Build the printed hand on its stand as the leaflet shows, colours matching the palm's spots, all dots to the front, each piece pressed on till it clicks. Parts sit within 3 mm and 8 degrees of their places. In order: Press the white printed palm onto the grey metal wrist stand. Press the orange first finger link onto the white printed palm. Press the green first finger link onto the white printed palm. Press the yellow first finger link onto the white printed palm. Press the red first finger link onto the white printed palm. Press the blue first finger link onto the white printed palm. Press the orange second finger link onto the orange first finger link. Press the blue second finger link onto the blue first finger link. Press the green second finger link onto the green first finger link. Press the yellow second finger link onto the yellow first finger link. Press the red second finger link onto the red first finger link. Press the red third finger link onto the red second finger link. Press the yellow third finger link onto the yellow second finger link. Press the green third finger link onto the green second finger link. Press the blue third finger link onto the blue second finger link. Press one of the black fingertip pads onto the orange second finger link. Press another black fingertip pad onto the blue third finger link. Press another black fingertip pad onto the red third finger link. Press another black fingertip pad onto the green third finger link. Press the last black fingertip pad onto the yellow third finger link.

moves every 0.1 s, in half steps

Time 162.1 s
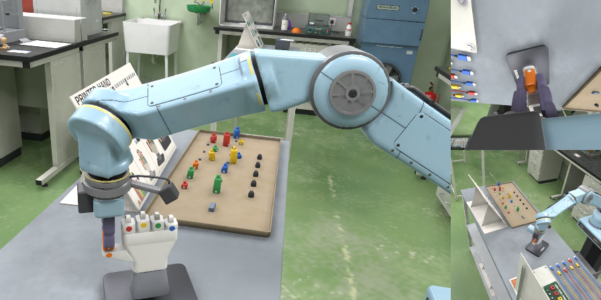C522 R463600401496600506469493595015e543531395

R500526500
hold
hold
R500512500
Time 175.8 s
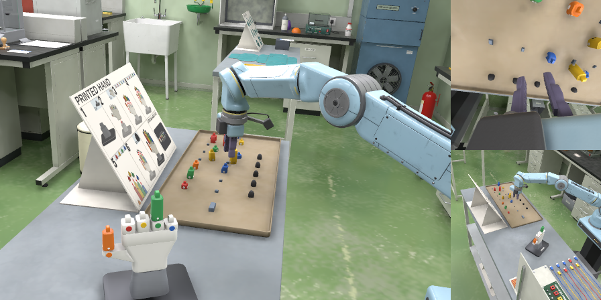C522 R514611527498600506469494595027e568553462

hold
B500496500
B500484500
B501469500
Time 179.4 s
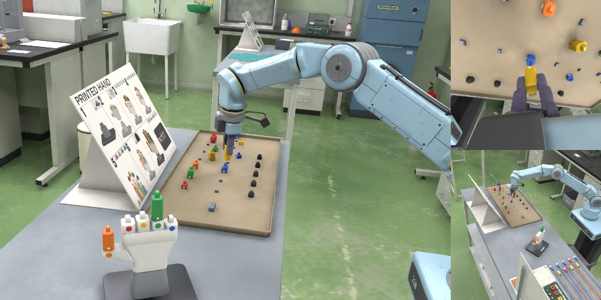C522 R512612535498600506468494594017e570540481

R469454389500500500500
R468454392
R468456390
R469456389
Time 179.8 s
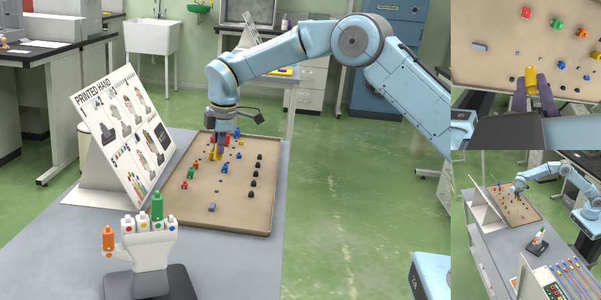C522 R505602510498600506468494594017e569525467

R470454391
R469454389
R469456389500502500500
R468456390
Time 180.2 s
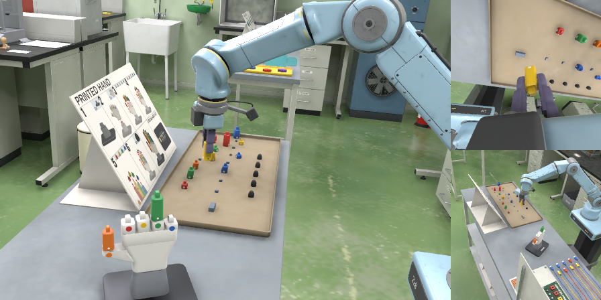C522 R499592486497600506469493595017e569515452

R468456390
R469460389
R469460389
R469460387
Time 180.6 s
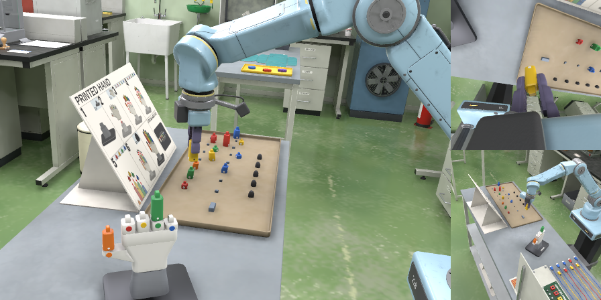C522 R492583461497600506469494595017e568510439

R469462387
R467464388
R468466385
R468470385500502500500
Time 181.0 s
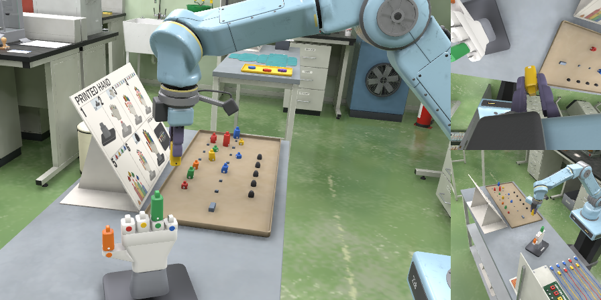C522 R485575436497600506469494595017e565510427

R468472385
R468478385
R470484391
R475490411
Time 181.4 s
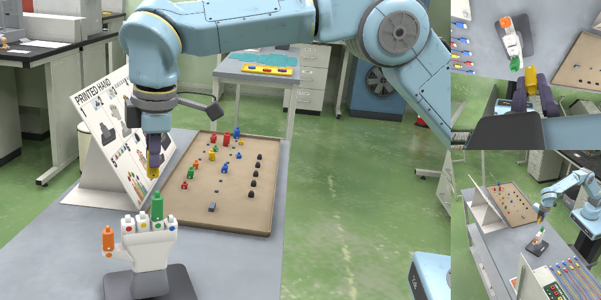C522 R478570411497600506470494595017e560514414

R482494438
R491498469
R497500488
hold
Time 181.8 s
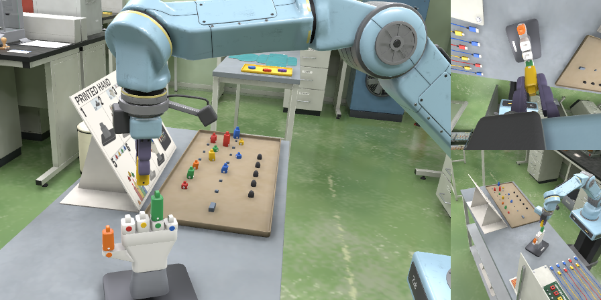C522 R476570405497600506470494595017e558517410

hold
R500504500
R500528500
R498552501499500498500
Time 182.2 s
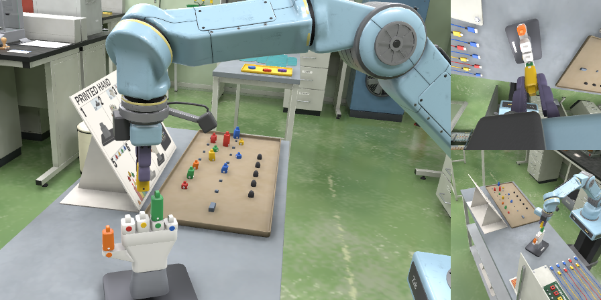C522 R476574405498600505469494595017e558517410

R498554501
R500540500
R502524499
R500512500
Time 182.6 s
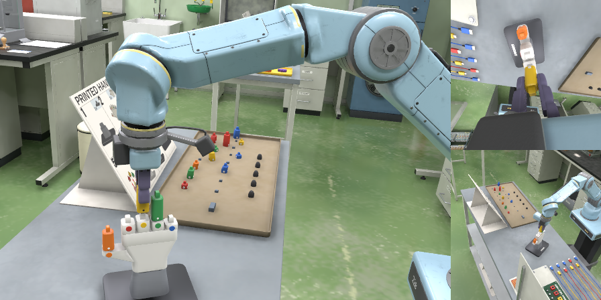C522 R476582405498600505469494595017e556519410

R501508502
R501510502
R500516500
R500524500
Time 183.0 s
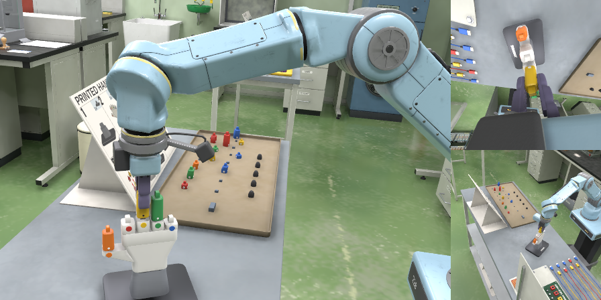C522 R476585405498600505469494595017e556519410

R500524500
R500524500
R500526500
R500522500
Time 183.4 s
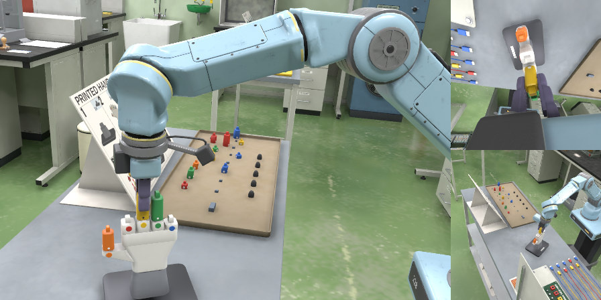C522 R476585405497600506469494595017e556520410

R500510500
R500496500
R500492500
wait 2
R500492500499500498510
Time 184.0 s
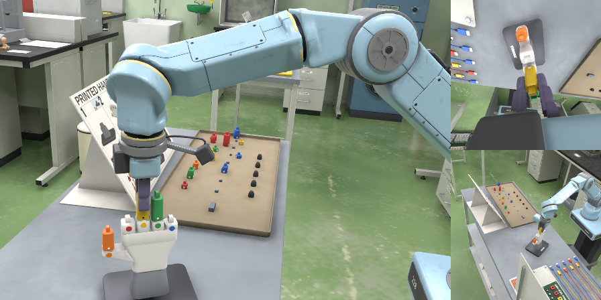C522 R476585405498600506469494595016e556520410

hold
hold
hold
hold
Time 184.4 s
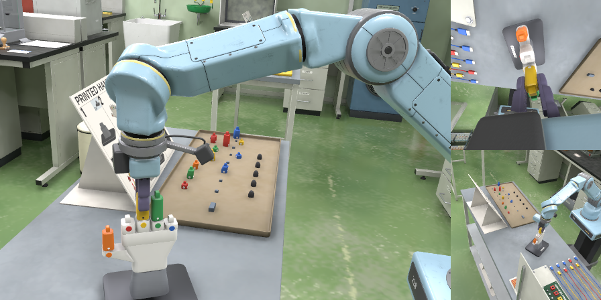C522 R476585405498600505469494595019e556520410

R501496502500500500500
hold
hold
R500500500
R501500497
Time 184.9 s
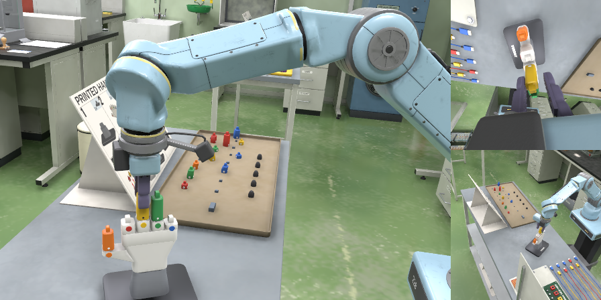C522 R476584405498600505469494595027e556520410

R503492497
R503484497
R502466506
R502444521
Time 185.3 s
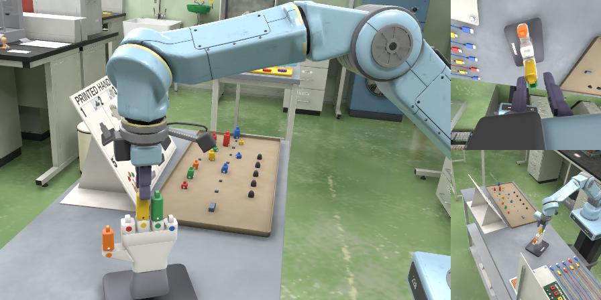C522 R476579406498600505469494595027e557518410

R508454549500502500500
R517492584500504500500
R520524607498508501500
R522534611496516502500
